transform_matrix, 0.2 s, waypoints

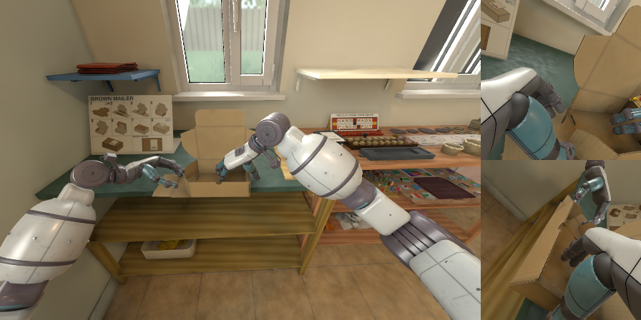R 780 -29 39, 34 -10 -94, 10 99 -7, 115, tips 21 -10 153, 30 126 154, 6 126 155. L 789 215 41, -3 -84 -54, -100 4 0, 56, tips 21 -19 153, 30 -95 155, 6 -96 154. Base. Head -3 33. Camera 269 -5 444, 84 -5 -54, -5 -100 0
right matrix: -0.936 0.101 0.338 0.780 0.070 0.992 -0.102 -0.029 -0.346 -0.072 -0.936 0.039; gripper: 0.115; thumb: 0.021 -0.010 0.153; index: 0.030 0.126 0.154; middle: 0.006 0.126 0.155
left matrix: -0.027 -0.999 -0.034 0.789 -0.538 0.043 -0.842 0.215 0.842 -0.004 -0.539 0.041; gripper: 0.056; thumb: 0.021 -0.019 0.153; index: 0.030 -0.095 0.155; middle: 0.006 -0.096 0.154
base: 0.000 0.000 0.000
head: -0.053 0.568

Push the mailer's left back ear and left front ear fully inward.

right matrix: -0.936 0.109 0.335 0.780 0.066 0.988 -0.138 -0.033 -0.346 -0.107 -0.932 0.022; thumb: 0.021 -0.010 0.152; index: 0.030 0.125 0.154; middle: 0.006 0.126 0.154
left matrix: -0.026 -0.999 -0.034 0.789 -0.538 0.043 -0.842 0.215 0.842 -0.004 -0.539 0.041; gripper: 0.049; thumb: 0.021 -0.021 0.153; index: 0.030 -0.096 0.155; middle: 0.005 -0.096 0.154
head: -0.052 0.570
